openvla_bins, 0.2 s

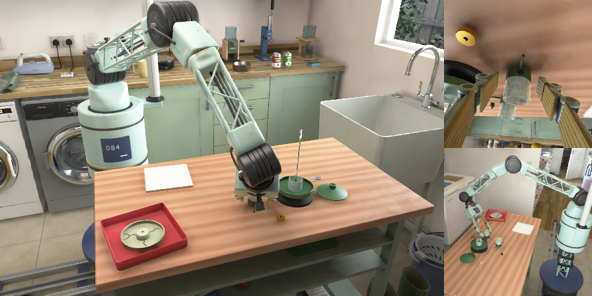R 111 161 1176, 6 35 93, -100 -5 9, 76. Camera 703, 0 -90 -44

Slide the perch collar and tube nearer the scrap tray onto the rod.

129 131 136 128 128 128 110
